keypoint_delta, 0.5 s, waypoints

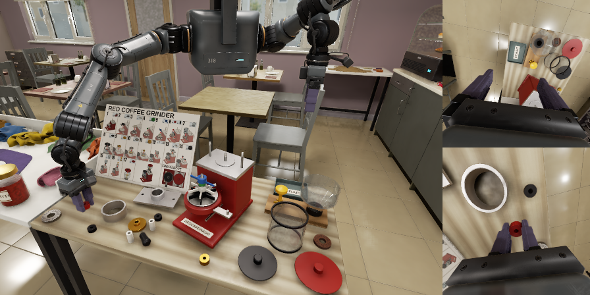R -457 548 612, -1 100 -1, -36 -1 -93, 25. L 295 231 755, 0 100 0, -29 0 -96, 94. Base. Camera 1344, 0 47 88, 100 -1 0

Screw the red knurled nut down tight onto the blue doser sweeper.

R669409485483500500515501503 L500500500
